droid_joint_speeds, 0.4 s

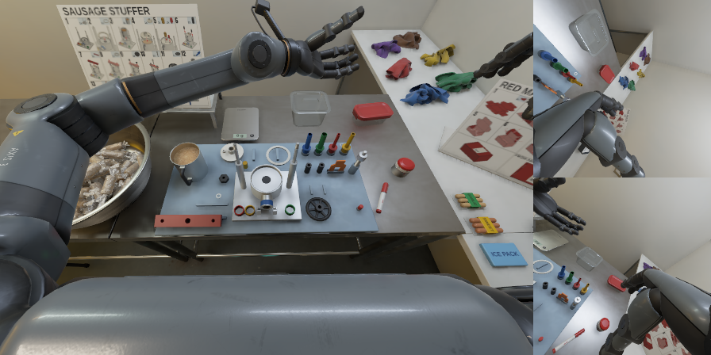R joints -8 75 47 128 84 -97 25, 426 -432 451, 0 0 -100, 100 0 0, 96, tips 17 -13 122, 29 106 123, 6 107 125, -18 107 121. L joints 72 42 -66 91 -63 12 -63, 576 -184 470, 6 -91 41, -50 32 80, 96, tips 17 13 122, 29 -106 123, 6 -107 125, -18 -107 121. Torso joints 778. Base. Head 0 58. Camera 119 -1 657, 52 0 -85, -1 -100 0

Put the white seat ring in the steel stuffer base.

[0.00, 0.00, 0.00, 0.00, 0.00, 0.00, 0.00, 0.00, 0.000, 0.000, 0.000, 0.000, 0.000, 0.000, 0.000, 0.000, 0.000, 0.000, 0.000, 0.000, -0.05, 0.11, -0.28, 0.30, 1.24, -1.05, 1.03, 0.00, 0.000, 0.000, 0.000, 0.000, 0.000, 0.000, 0.000, 0.000, 0.000, 0.000, 0.000, 0.000, -0.002, 0.000, 0.000, 0.000, 0.00, 0.00]
